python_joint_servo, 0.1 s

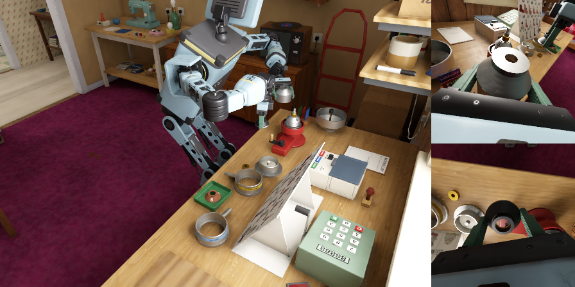R joints 122 47 -92 124 92 -90 -115, 413 -181 919, 0 -1 -100, -21 98 0, 66. L joints 102 69 -99 136 11 -13 60, 435 113 922, 49 -81 -33, -85 -52 1, 85. Torso joints 386. Base. Camera 790 -1383 1687, -38 72 -58, 90 44 -3
right.servo_j([2.127, 0.814, -1.603, 2.166, 1.612, -1.563, -2.006])
right.gripper.move(0.066)
left.servo_j([1.778, 1.201, -1.735, 2.378, 0.200, -0.230, 1.042])
left.gripper.move(0.085)
torso.move(0.386)
base.move(0.000, 0.000, 0.000)

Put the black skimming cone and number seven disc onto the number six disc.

right.servo_j([2.210, 0.745, -1.551, 2.128, 1.726, -1.620, -1.830])
right.gripper.move(0.056)
left.servo_j([1.771, 1.201, -1.732, 2.376, 0.195, -0.228, 1.044])
left.gripper.move(0.070)
torso.move(0.387)
